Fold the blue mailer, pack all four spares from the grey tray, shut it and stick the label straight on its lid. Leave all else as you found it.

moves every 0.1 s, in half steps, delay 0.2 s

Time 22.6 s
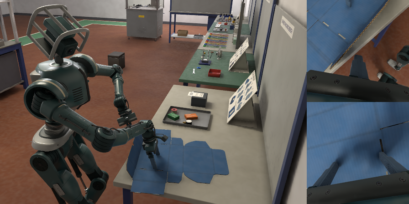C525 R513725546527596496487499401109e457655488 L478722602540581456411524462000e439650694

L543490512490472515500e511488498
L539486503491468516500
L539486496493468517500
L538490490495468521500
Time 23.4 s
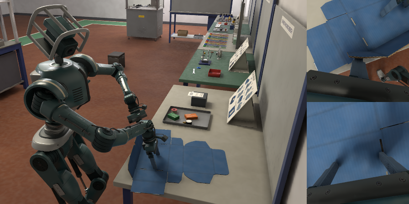C525 R513725546527596496487499401109e457655488 L494718605537586464431499428000e447649690

L531506473501474527500
L528510470501472527500
L524512468502472526500
L519514465504472527500
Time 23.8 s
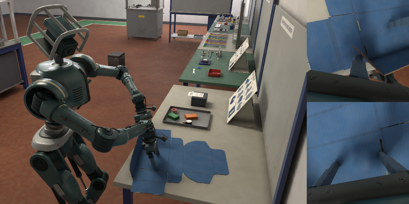C525 R513725546527596496487499401109e457655488 L500719600525592469448486416000e456652681

L514516466506474526500
L509518470510474524500
L504518469513472523500
L498518467516474523500e535504439
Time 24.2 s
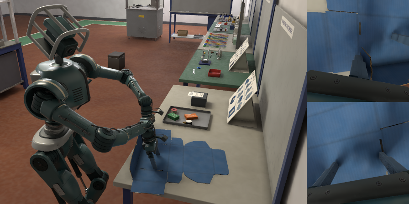C525 R513725546527596496487499401109e457655488 L503721593513596477469482407000e464655670

L489516463518478520500
L473512457521486512500
L460510453523492506500
L458506462516496501500
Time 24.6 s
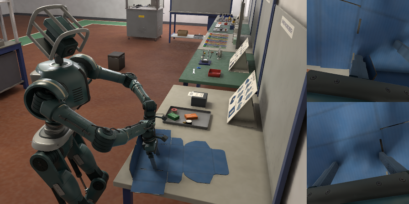C525 R513725546527596496487499401109e457655488 L501724586501600490488491401000e470656657

L465504473507500500500
L479504488
L495504494501500503500
L501504498
